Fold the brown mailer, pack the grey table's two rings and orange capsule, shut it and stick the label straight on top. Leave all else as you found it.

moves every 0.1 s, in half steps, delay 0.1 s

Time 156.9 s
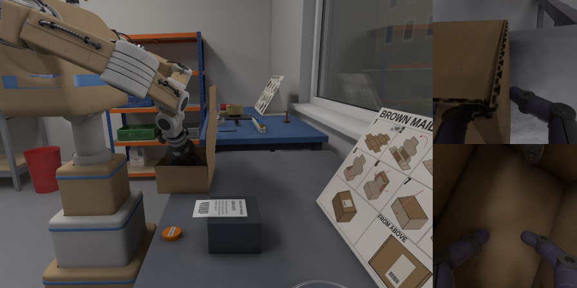C515 R474583466514591539593475526038t500473646i500527647e457496389 L475582497540591488511508599003t500511643i500492643e459501555

R499492496 L501506502t500495498i500508497
R501468498 L500504500t500501500i500499500
R502438501 Lt500503501i500498501
R504416499t500506500 L498500499t500505500i500496500
R503404495t500510499 L496496499498500501500t500512502i500488502
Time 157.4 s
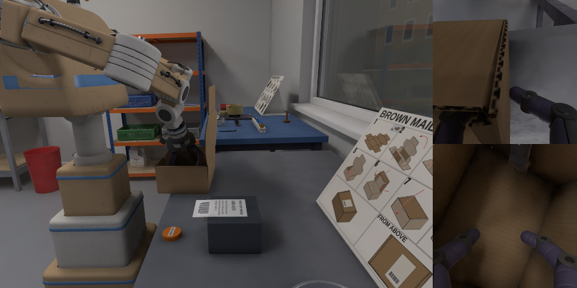C515 R475575465515591538593474526050t500461648i500527647e458493388 L475583497540591489511507599008t500514643i500489644e459501555

R502404491502500501500e511436480 Lt500511502i500485502
R498438478517506508500 L498494499t500507502i500490502
R493476462536514515500t500502499
R492494450547518518500 Lt500501501i500499501
R489498449549518517500 L498490499496500501500
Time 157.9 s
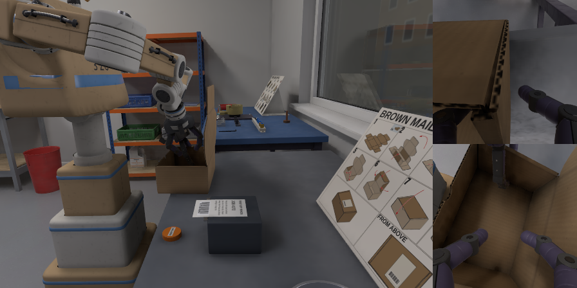C515 R475559460512585552596477516040t500471646i500527647e455485375 L475582497539591488511508599033t500525645i500476646e459501555

R490500453549520517500 L499466502488500508500
R490500459549520517500 L500442506480502518500e507458560
R490500459549520517500 L503432510478504523500
R489502462548518515500 L503434510476506526500
R490516467543516512500 L504446513479508529500
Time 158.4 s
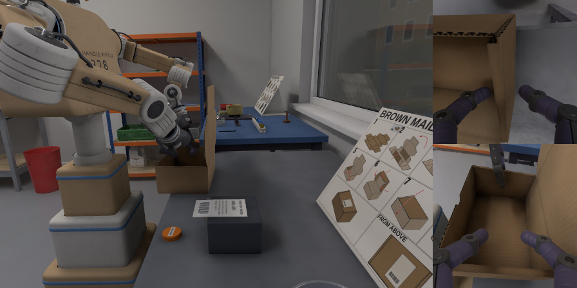C515 R472558449513557581599491490039t500472646i500527647e433494353 L475570498527593475511523597033t500525646i500475647e460494565

R493530475533512511500 L505456515483508528500
R494530487519508507500 L503472526489506518500
R495520497 L503488532
R496516501 L500506523
R497514503 L498518509
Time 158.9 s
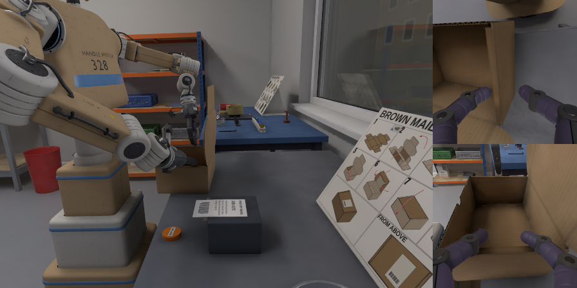C515 R471564444516541590598501482039t500472646i500527647e425501351 L476563503511593465511534593033t500525646i500475647e457488579

R498516501 L499522502
R498516501i500501500 L498522501
R496514499 L497518503i500500501
hold
R497514497
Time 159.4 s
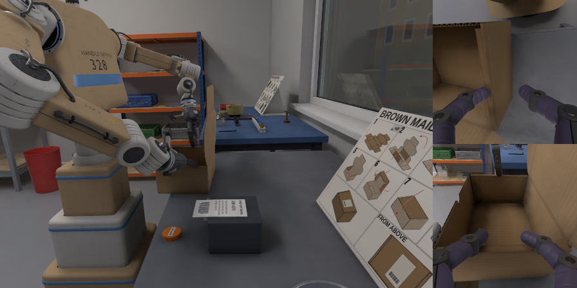C515 R471566445517540590598499482039t500472646i500527646e425502352 L476567503511592463510536593036t500525646i500473645e456491580

hold
Ri500502500 Li500503502
hold
R495508497t500493501i500509501 L498508501i500504502
R491488498t500482500i500521500 L498484501i500504502
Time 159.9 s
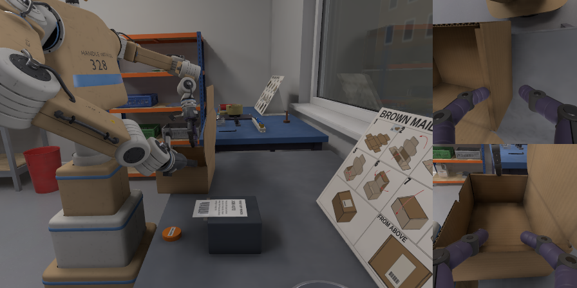C515 R471566445517540590598499482039t500471646i500527646e425502352 L476567503511592463510536593036t500525646i500473646e455491580

R490464495499500502500t500480499i500523500e497472482 L496460499505498503500i500504502
R492446471498498501500t500488499i500520499 L492458486500482508500
R489442441494496502500t500499500i500504500 L484472473496464516500i500500499
R489446420492494502500t500503501i500496501 L484486467494454521500i500499499
R494450408492492502500i500493501 L487492464494452523500e513502467
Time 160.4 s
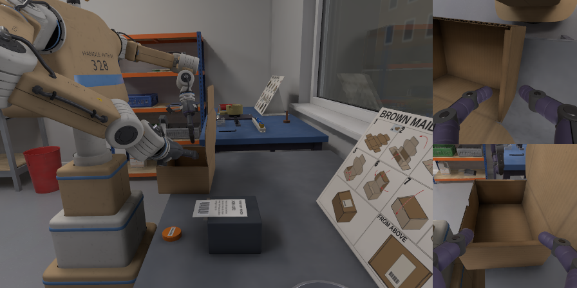C515 R469556436515544589599500483078t500454646i500549646e422494345 L474560500510593464491537592032t500525646i500477647e458488578

R500450402490490503500t500502500 L494494464494448523500e513502467
R502452408490490503500 L499494467492448523500i500499500
R500468444 L502494470492448523500
L504494472492448523500
L509496474492448523500
